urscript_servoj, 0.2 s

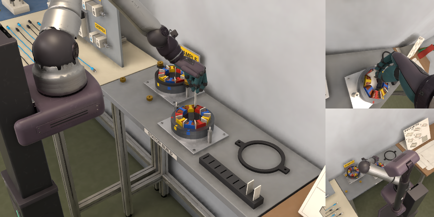R joints -48 62 -46 112 3 4 73, 530 -21 1003, 4 -6 -100, 64 -76 7, 0, tips 15 40 124, 23 54 125, 7 54 125, -10 43 56, -22 42 50. Torso joints 882. Base. Camera -268 -969 1806, 46 67 -58, 81 -58 -2
servoj([-0.8403, 1.0826, -0.8101, 1.9516, 0.0589, 0.0700, 1.2662])
rq_move(255)
set_thumb([0.015, 0.040, 0.124])
set_index([0.023, 0.054, 0.125])
set_middle([0.007, 0.054, 0.125])
set_ring([-0.010, 0.043, 0.056])
set_little([-0.022, 0.042, 0.050])
set_torso([0.882])
set_base([0.000, 0.000, 0.0000])

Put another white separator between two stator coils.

servoj([-0.8374, 1.0949, -0.8012, 1.9651, 0.0437, 0.0157, 1.2472])
set_thumb([0.017, 0.052, 0.120])
set_index([0.022, 0.048, 0.123])
set_middle([0.006, 0.048, 0.123])
set_base([0.000, 0.000, -0.0001])
